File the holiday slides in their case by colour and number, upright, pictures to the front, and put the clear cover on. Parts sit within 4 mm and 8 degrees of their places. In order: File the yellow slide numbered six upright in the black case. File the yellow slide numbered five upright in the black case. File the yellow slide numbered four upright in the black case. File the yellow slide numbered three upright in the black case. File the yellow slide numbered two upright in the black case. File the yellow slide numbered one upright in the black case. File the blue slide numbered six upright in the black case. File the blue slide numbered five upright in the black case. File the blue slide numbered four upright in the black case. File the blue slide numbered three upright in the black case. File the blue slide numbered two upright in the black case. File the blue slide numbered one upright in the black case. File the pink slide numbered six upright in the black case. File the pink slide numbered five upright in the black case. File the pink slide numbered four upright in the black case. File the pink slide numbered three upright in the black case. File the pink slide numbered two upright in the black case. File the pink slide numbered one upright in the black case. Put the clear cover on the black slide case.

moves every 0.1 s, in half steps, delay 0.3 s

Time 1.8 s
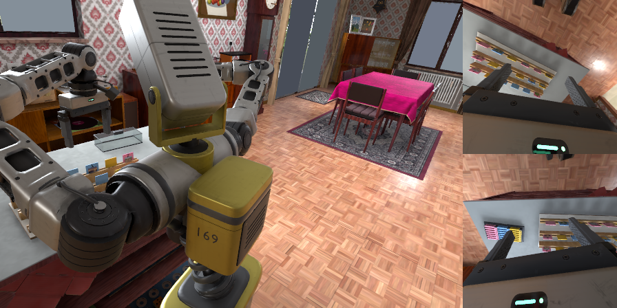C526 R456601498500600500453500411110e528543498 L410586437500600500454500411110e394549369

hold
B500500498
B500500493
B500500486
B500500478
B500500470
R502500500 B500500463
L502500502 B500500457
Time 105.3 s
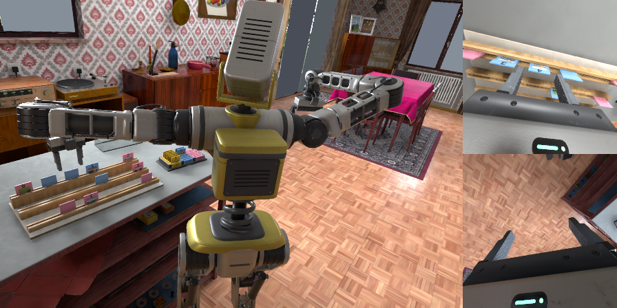C526 R588601542500600500402500482110e632543485 L365642489500600500568500573062e387569422

L500524500
L500516500
L500508500
L500504500
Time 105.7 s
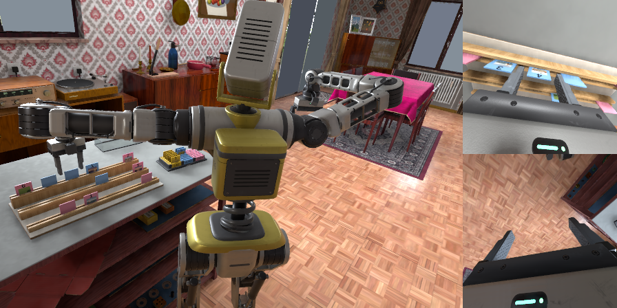C526 R588601542500600500402500482110e632543485 L364647489500600500568500573062e387570424

hold
L500500500500498500482
hold
L500500500500500500500
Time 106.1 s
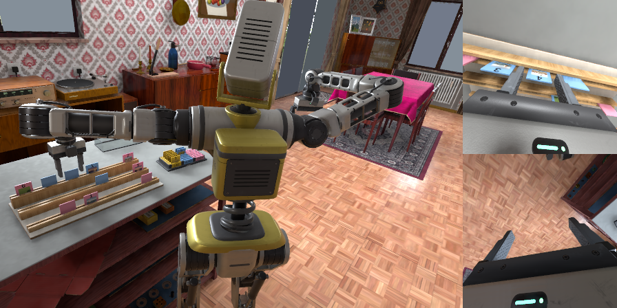C526 R588601542500600500402500482110e632543485 L364649489500600500568500573062e386570425

hold
hold
L500500500500500500495
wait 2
L500482500
L500464502
L507444505
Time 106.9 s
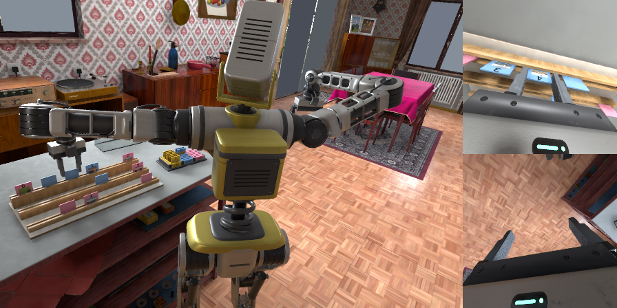C526 R588601542500600500402500482110e632543485 L364649489500600500568500574047e386570425

L516434512500496500500
L535442529500482500500
L550460541500470500500
L551478543502466500500
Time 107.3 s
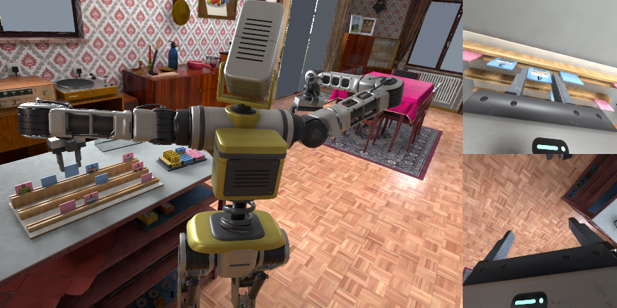C526 R588601542500600500402500482110e632543485 L365642490500600500568500574047e387569423

L544488538502464498500
L539494533502462498500
L537496533502460500500
L537498533502460500500
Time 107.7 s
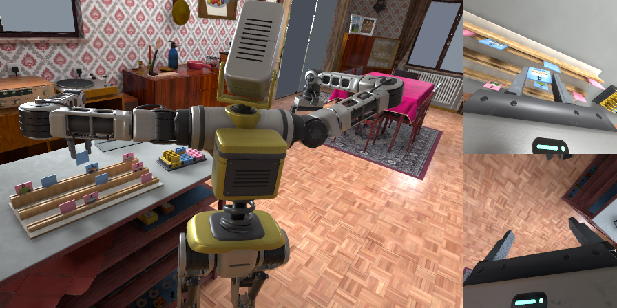C526 R588601542500600500402500482110e632543485 L374632497499600500553500585047e386570426

L539500533502462498500
L539500533502462498500
L539500533502462500500
L537500533502462500500
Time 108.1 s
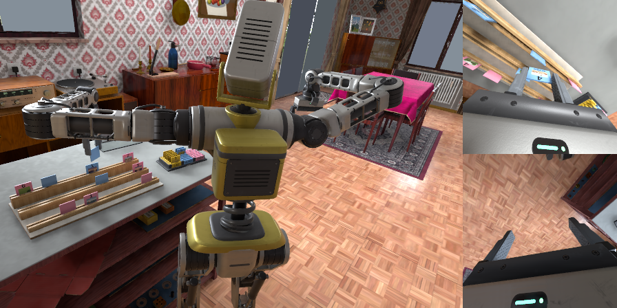C526 R588601542500600500402500482110e632543485 L382631504500600501527499596047e385573431

L537500531502462500500
L537500531502460500500
L539500533502460500500
L539500533502462500500
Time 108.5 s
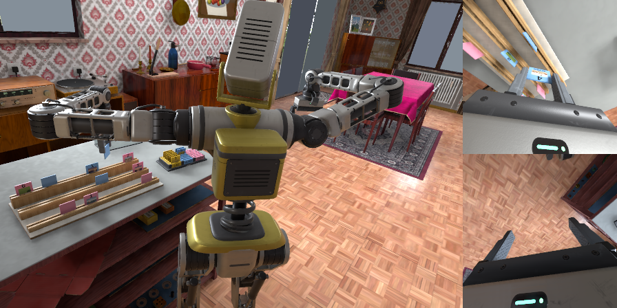C526 R588601542500600500402500482110e632543485 L390631511500600503499497600047e384576438

L537500533500462502500
L537500533500462502500
L537500531502462500500e503506538
L537500531502462500500
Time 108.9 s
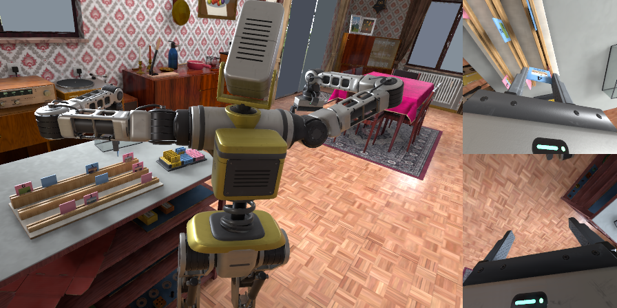C526 R588601542500600500402500482110e632543485 L399631518499600504470496595047e384579445

L537500531502460500500
L539500533502460500500
L537500533502462502500
L537500533500462502500
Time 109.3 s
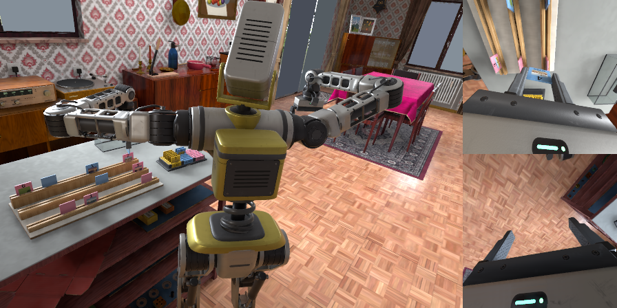C526 R588602542500600500402500482110e632543485 L406631524497600504448495585047e385581454

L539500531500462502500
L537500531502462502500
L537500531502462500500
L537500531500462500500
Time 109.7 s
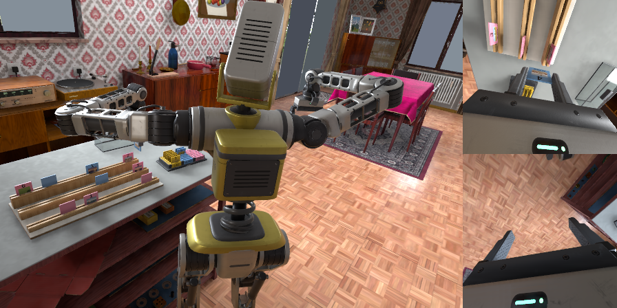C526 R588601542500600500402500482110e632543485 L415631532495600504423494564047e388584464

L539500531500462502500
L539500531500462502500
L537500531500462502500
L537500531502460502500
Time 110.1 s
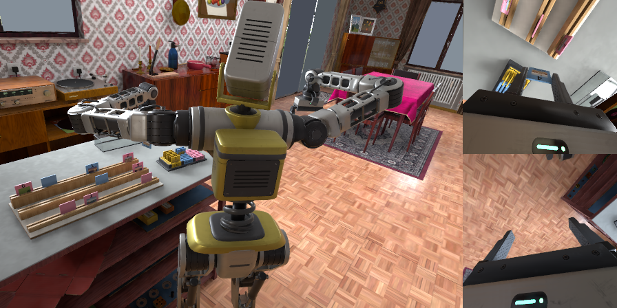C526 R588601542500600500402500482110e632543485 L423631538493600503408493539047e392586474

L539500531502460502500
L539500531500462502500
L537500531500462502500
L537502531500462500500
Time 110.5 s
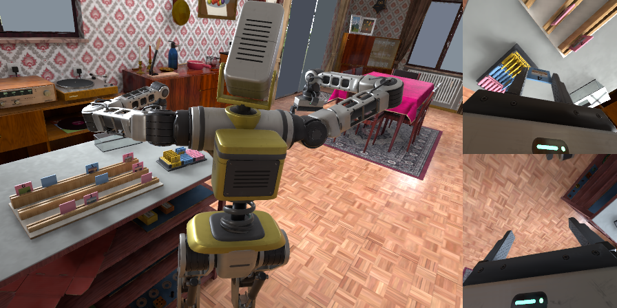C526 R588601542500600500402500482110e632543485 L431631545491600501401491511047e398588484

L539502531500462500500
L539504531500462502500e538494537
L537504531500462502500e535482535
L537506531500462502500e537486533
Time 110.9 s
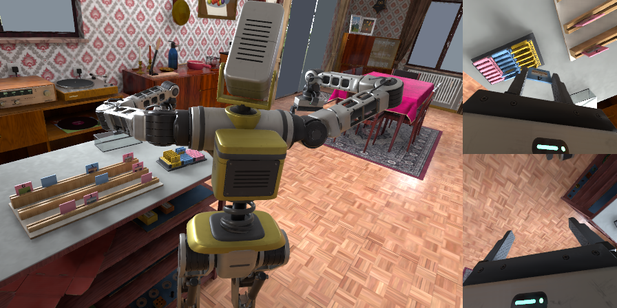C526 R588601542500600500402500482110e632543485 L440631552490600498402490483047e406589493

L539512531500462500500e544494536
L546524536500464500500
L548534538500466502500
L539546531500476502500
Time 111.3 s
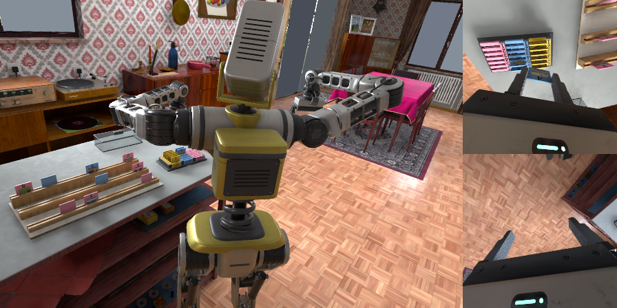C526 R588601542500600500402500482110e632543485 L448632558490599495411489455047e415587501

L523554521500488500500
L509548509
L502538502
L500528500
